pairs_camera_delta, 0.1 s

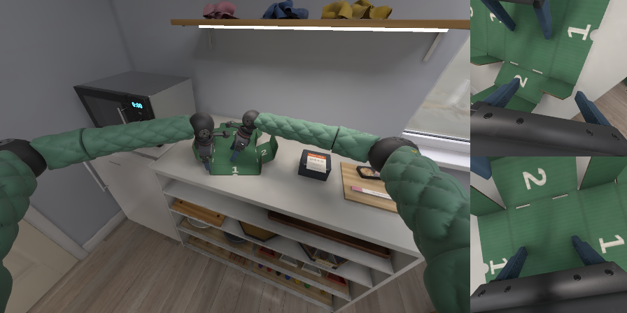R -14 -17 895, -43 71 56, 0 -62 78, 89. L -117 -1 782, 0 53 85, 1 85 -53, 110. Base. Head 0 38. Camera 560, 0 -78 -62

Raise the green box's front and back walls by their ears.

R: position x=-1 y=+10 z=+7 rotation rx=+0.0 ry=+0.1 rz=-0.4 grip=+1 | L: position x=+0 y=-23 z=+5 rotation rx=+0.0 ry=+0.0 rz=-0.1 grip=+1 | base forward=+0 left=+0 turn_left=+0.0 | head pan=-0.1 tilt=+0.2
